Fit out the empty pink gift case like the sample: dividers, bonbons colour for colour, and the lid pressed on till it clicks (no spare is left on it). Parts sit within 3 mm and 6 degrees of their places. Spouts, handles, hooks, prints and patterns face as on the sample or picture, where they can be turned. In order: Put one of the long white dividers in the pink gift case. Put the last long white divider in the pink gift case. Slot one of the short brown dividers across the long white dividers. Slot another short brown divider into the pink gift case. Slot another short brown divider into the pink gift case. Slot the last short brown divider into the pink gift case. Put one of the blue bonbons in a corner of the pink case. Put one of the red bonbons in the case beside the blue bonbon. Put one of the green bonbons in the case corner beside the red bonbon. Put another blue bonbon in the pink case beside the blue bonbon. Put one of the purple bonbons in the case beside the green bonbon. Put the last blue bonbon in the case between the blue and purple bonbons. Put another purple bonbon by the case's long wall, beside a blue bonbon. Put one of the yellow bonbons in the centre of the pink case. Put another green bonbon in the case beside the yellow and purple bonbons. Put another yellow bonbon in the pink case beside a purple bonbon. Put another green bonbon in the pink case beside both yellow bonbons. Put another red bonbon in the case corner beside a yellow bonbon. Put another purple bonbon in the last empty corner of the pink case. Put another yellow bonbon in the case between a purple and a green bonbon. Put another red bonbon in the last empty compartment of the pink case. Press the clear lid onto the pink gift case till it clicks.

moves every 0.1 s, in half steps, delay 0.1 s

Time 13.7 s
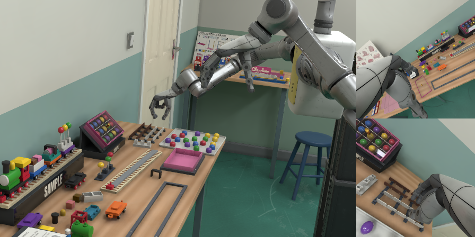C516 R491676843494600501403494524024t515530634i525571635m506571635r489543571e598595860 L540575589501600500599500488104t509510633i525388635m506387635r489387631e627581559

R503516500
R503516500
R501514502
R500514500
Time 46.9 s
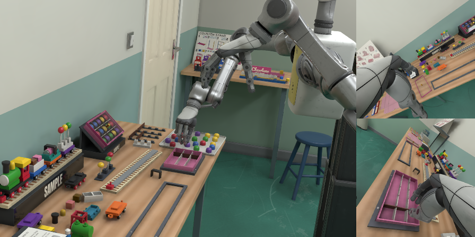C516 R520680782497600494443493418018t516534634i525568635m507568635r489543571e585581857 L541575589500600500599500488104t509510633i525388635m506387635r489387631e627581559

R453492550500536500500
R450498553500536503500
R452500551500534503500
R453500553501534502500
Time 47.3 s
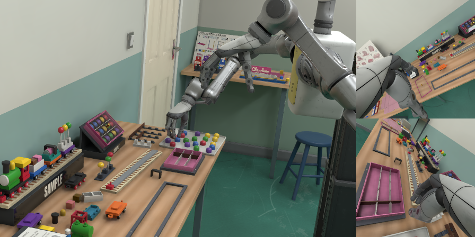C516 R509680793496600495423493436018t516534634i525568635m507568635r489543571e590587859 L540575589501600500599499488104t509510633i525388635m506387635r489387631e627581559

R452500554501536502500
R449500554501536502500e499526493
R450500553501536502500
R449500551500536500500
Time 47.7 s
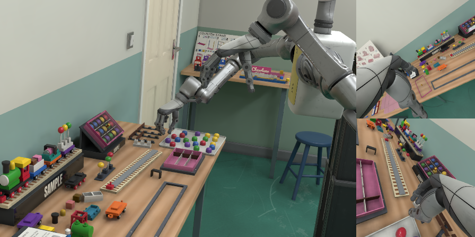C516 R498680805494600497409494459018t516534634i525568635m507568635r489543571e591592858 L540575589500600500599500488104t509510633i525388635m506387635r489387631e627581559

R450500553500536500500
R450498553501536502500
R450500553503536500500
R451500550503536500500
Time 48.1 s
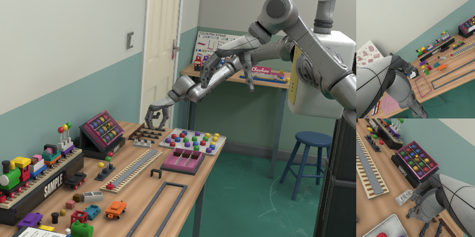C516 R486680816495600498401494486018t516534634i525568635m507568635r489543571e589597855 L540575589500600500599500488104t509510633i525388635m506387635r489387631e627581559

R449500551501536502500
R449500551501534502500
R452504549503534500500
R460514542503532500500
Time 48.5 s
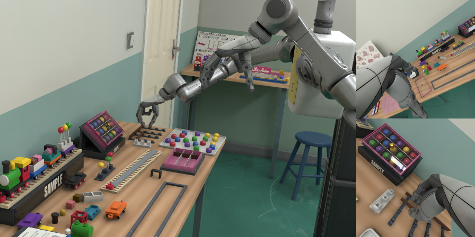C516 R475680828495600500401495513018t516534634i525568635m507568635r489543571e583602850 L540575589500600500599500488104t509510633i525388635m506387635r489387631e627581559

R472524529501522502500e471524472
R485534516501510502500
R494528505
hold
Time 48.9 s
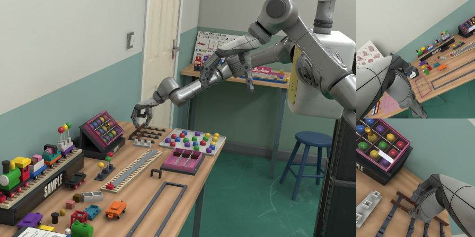C516 R470687832495600500403495523018t516534634i525568635m507568635r489543571e579606846 L540575589501600500599499488104t509510633i525388635m506387635r489387631e627581559

hold
R502498499501500502500
hold
R501500502
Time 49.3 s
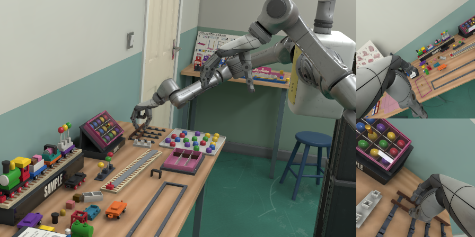C516 R470687832494600501403494523018t516534634i525568635m507568635r489543571e579607845 L540575589500600500599500488104t509510633i525388635m506387635r489387631e627581559

R501502502
R503512500
R504522502
R503528503
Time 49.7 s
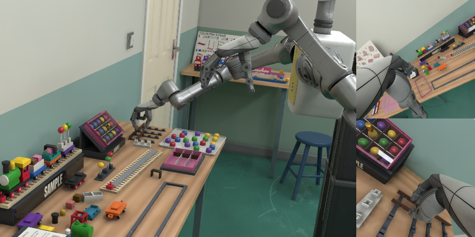C516 R470690832494600501403494523018t516534634i525568635m507568635r489543571e579609844 L540575589501600500599500488104t509510633i525388635m506387635r489387631e627581559

R501528502
R502524499
R503516500
R503508500
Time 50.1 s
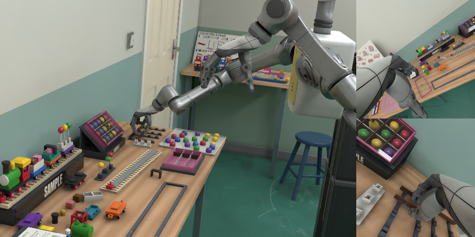C516 R470695832494600501403494523018t516534634i525568635m507568635r489543571e579612842 L540575589501600500599499488104t509510633i525388635m506387635r489387631e627581559

hold
hold
Rt500502500i500498500m499498500
Rt501504500i500496500m500496500
Ri500496500
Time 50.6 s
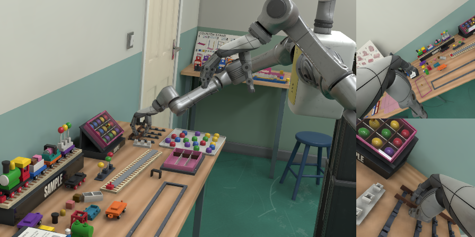C516 R470695832494600501403494523016t516534634i525567635m507566635r489543571e579613842 L540575589501600500599500488104t509510633i525388635m506387635r489387631e627581559

Rt501504500i500496500m500496500
Rt501503500i500496500m500496500
Rt500503500i500496500m500496500
Rt500503500i500495500m500496500
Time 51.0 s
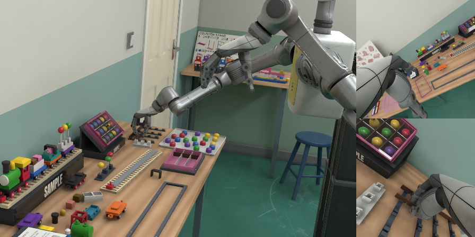C516 R470695832494600501403494523006t517539634i525561635m507561635r489543571e579613842 L540575589501600500599499488104t509510633i525388635m506387635r489387631e627581559

Rt500503500i500495500m500496500
Rt501503500i500495500m500495500
Rt500502500i500498500
Rt500505499i499498499m499499499
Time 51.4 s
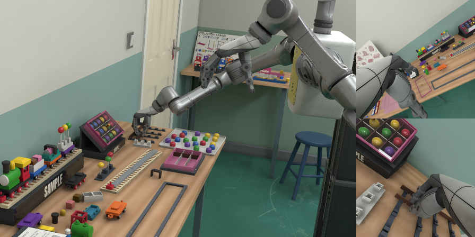C516 R470695832494600501403494523000t517541634i526557636m507557636r489543571e579613842 L540575589501600500599499488104t509510633i525388635m506387635r489387631e627581559

Rt501512495i498495497m499497497r500500497
Rt502517493i498492496m499494496
Rt501515494r500500497
R501494502t501514495m500493497r500500497
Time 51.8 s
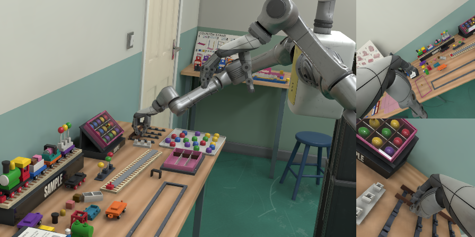C516 R470695832494600501403494523000t517544633i525557635m507557635r489543568e579613842 L540575589501600500599499488104t509510633i525388635m506387635r489387631e627581559

R501482502t501514495r500500497
R503464500t501514495r500500497
R503442500t501514495r500501497
R504430499t501514495r500501497e501454526
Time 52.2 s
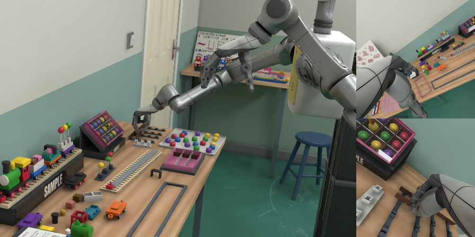C516 R470690832494600501403494523000t517543634i526556635m507556635r489543565e580609845 L540575589501600500599499488104t509510633i525388635m506387635r489387631e627581559

R511432488500496500500t501515495r500501497
R520446478500488500500t501515494
R528466468500476500500t501515494r500501498
R534484460499468498500t501514494
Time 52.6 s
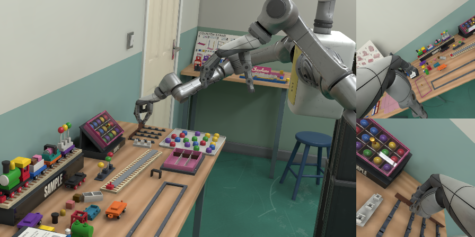C516 R473677829493600502402493517000t517543634i526556635m507557635r489545561e583600851 L540575589501600500599499488104t509510633i525388635m506387635r489387631e627581559

R539494456499464498500t501514494r499502499
R541498452500462500500t501514494
R544500450500464500500t501514495
R544500450497464500500t500514495
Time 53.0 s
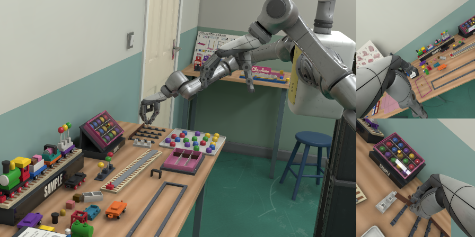C516 R481676819493600501401493490000t517543633i526556635m507556635r489547560e587596855 L540575589501600500599499488104t509510633i525388635m506387635r489387631e627581559

R543500448497464500500t500514495
R541498449499464498500t500515495
R542500451499462498500t500515495e491466505
R542500451499462498500t500515494e487462503
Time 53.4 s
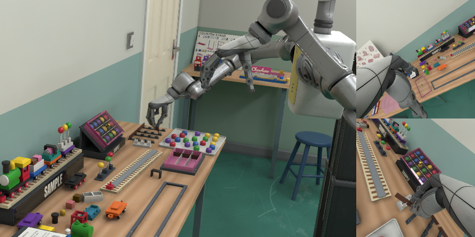C516 R491676807494600498407494463000t517543634i526556635m507556635r488547560e588591857 L540575589501600500599499488104t509510633i525388635m506387635r489387631e627581559

R544500450499464498500t500514494e486462502
R543500448499464498500t500514494
R541498449499464498500t500514494
R542498451500464500500t500514495
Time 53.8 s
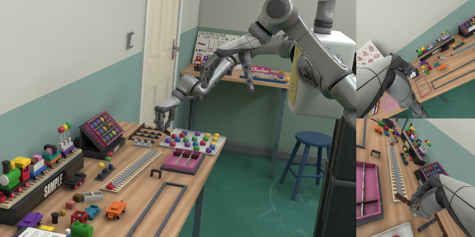C516 R500676796495600497421494440000t517543633i525556635m507556635r488547560e585583857 L540575589501600500599499488104t509510633i525388635m506387635r489387631e627581559

R544500450500464500500t500514495
R543500448499464498500t500514495
R540498448499464498500t500515495
R541498449499464498500t500514495
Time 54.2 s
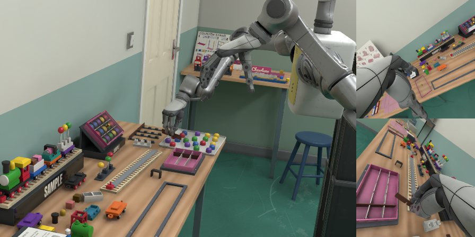C516 R509676785496600495440494420000t517543633i525556635m507556635r488547560e578575854 L540575589501600500599500488104t509510633i525388635m506387635r489387631e627581559

R543500448499464498500t500514494
R541502449500464500500t500514494m499493496
R539504454500464500500t500514494
R536512459500468497500t500514495
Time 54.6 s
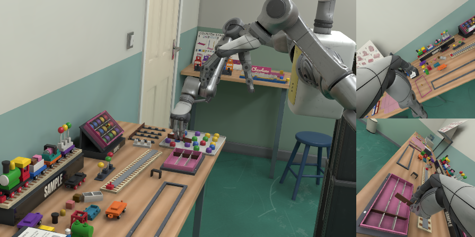C516 R518676774497600494463493407000t517543633i525556635m507556634r488547560e567565846 L540575589501600500599499488104t509510633i525388635m506387635r489387631e627581559

R527528470502478499500t500514495m499494497
R517542480500488500500t500514495
R512544492t500515495
R506534500t500515495
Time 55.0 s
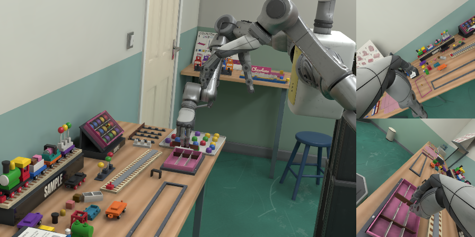C516 R523684768498600494477494403000t517543633i525556635m507556634r488547560e561569841 L540575588501600500599499488104t509510633i525388635m506387635r489387631e627581559

R504518502500500500500t500515495
R502504499t500514495
Rt500514495
Rt500514495
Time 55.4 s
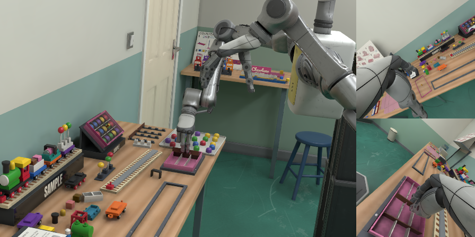C516 R523687768498600494477494403000t517543634i525556635m507556634r488547560e561571840 L540575589501600500599500488104t509510633i525388635m506387635r489387631e627581559

Rt500515495
R501502502498496504500t500515495
R498506501498494507500t500515495
R500508500t500514494
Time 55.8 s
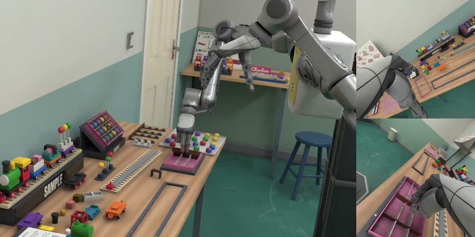C516 R522687768497600493479493402000t517543634i526556635m507556635r488547560e561572840 L540575589501600500599500488104t509510633i525388635m506387635r489387631e627581559

R502506499t500514494
R504504499500498500500t500514494
R506504500t499514495
R504504502500500497500t499514495
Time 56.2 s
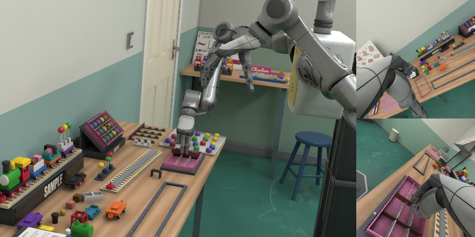C516 R522689768496600493481492402000t517543633i526556635m507556635r488547560e560573840 L540575589501600500599500488104t509510633i525388635m506387635r489387631e627581559

R501504502498500494500t499514495
R498506501498500494500t499515495
R500510503t499515495
R501510502t499515495
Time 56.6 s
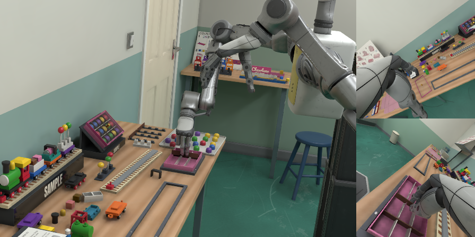C516 R522691768499600492481492402000t517543634i526556635m507556635r488547560e556571835 L540575589501600500599499488104t509510633i525388635m506387635r489387631e627581559

R503510503t499514494
R504510502t499514494
R503510500t499514494
R501510502t499514495
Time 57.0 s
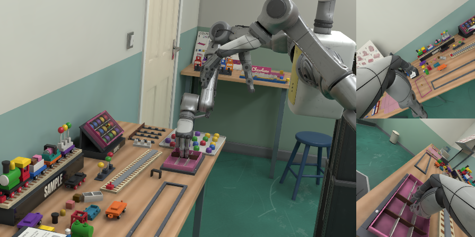C516 R522693768499600492481492402000t517543634i526556635m507556635r488547560e556573835 L540575589500600500599500488104t509510633i525388635m506387635r489387631e627581559

R501510502t499514495
R503510500t499514495
Rt499515495i498493498
Rt499515495
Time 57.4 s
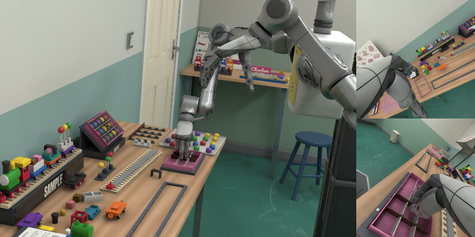C516 R522696768499600492481492402000t517543634i525556635m507556635r488547560e556575834 L540575589501600500599499488104t509510633i525388635m506387635r489387631e627581559

Rt499514494
Rt499514495i498492497
Rt499512495i499493497m499495497
Rt499505499i500497499m500498499
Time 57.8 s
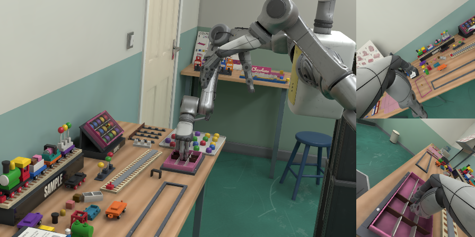C516 R522695768499600492481492402000t517543634i525557636m507556635r488547560e556575835 L540575589501600500599500488104t509510633i525388635m506387635r489387631e627581559

Rt500500501i500501500m500501500
Rt500499500
Ri499501500m500501500
Rt500499499i500501500
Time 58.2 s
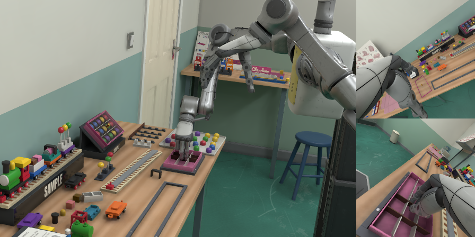C516 R522695768499600492481492402000t517542634i525558636m507558635r488547560e556575835 L540575589501600500599500488104t509510633i525388635m506387635r489387631e627581559

Rt500498500i500503500m500502500
Rt499494500i500507500m500506500r500499502
Rm500506500r501498506
Rt499497500r501497507
